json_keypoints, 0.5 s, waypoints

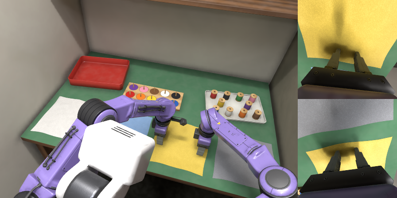R 584 -143 814, 0 1 -100, -100 -7 0, 44. L 572 43 813, 0 0 -100, -100 -7 0, 44. Base. Camera -35 -113 1699, 66 24 -71, 36 -93 2
{"right": {"points": [584.3, -143.3, 933.8, 616.3, -140.5, 813.9, 552.5, -144.9, 813.8]}, "left": {"points": [571.8, 43.0, 933.2, 539.9, 40.4, 813.2, 603.5, 45.1, 813.2]}, "base": [0.0, 0.0, 0.000]}

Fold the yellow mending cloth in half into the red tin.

{"right": {"points": [584.7, -143.3, 930.1, 616.7, -140.5, 810.2, 552.9, -144.9, 810.1]}, "left": {"points": [571.7, 43.6, 929.0, 540.0, 41.4, 808.9, 603.8, 45.7, 809.0]}}
